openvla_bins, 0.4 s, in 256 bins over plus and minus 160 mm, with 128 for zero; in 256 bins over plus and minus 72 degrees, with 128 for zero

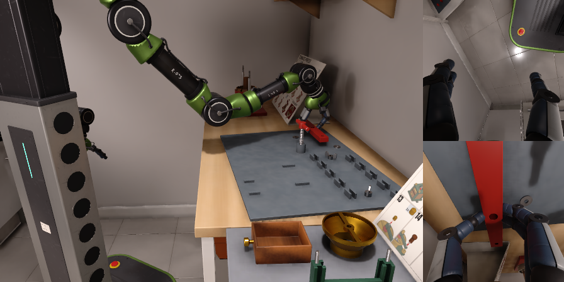R 399 -54 1249, 2 84 54, -100 6 -5, 26, tips 0 -22 144, 12 21 146, -12 21 147. L -538 113 1423, 19 79 58, -48 59 -65, 126, tips 0 75 145, 12 -74 147, -12 -74 147. Base. Camera 1339, -4 -93 -36

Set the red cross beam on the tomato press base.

123 83 118 128 128 128 21 128 128 128 128 128 128 128 128 128 128 128 128 128 128 128 255 128 128 128 128 128 128 128 128 128 128 128 128
